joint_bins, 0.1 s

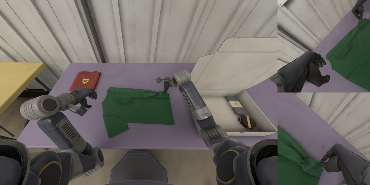R joints 37 40 -56 91 20 -81 25, 563 -193 58, -4 0 -100, 100 -1 -4, 0, tips 14 41 125, 17 51 126, 6 45 63, -10 43 56, -22 42 51. L joints 7 14 21 134 25 -108 -28, 397 252 156, 17 -1 -99, -95 26 -16, 35, tips 15 -22 125, 21 -72 125, 4 -72 125, -12 -72 121, -28 -74 110. Torso joints 501. Base. Camera 108 0 610, 61 0 -79, 0 -100 0

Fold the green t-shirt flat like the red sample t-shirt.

124 133 130 121 131 127 128 0 128 128 128 128 128 128 128 128 128 128 128 128 128 128 128 128 128 128 128 128 128 128 93 128 128 128 128 128 128 128 128 128 128 128 128 128 128 128 128 128 128 128
